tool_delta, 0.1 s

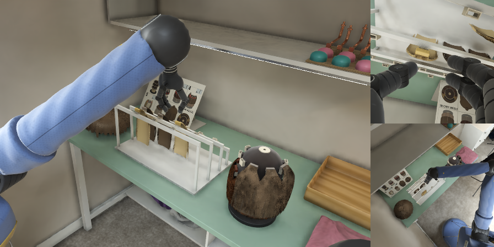R -26 551 1173, 10 98 16, -89 2 45, 44, tips 0 -34 176, 15 32 178, -15 32 178. Base. Camera 850, 2 47 88, 100 -5 0

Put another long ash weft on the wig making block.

R487532505499496525499t500500500i500500500m500500500 B500500500
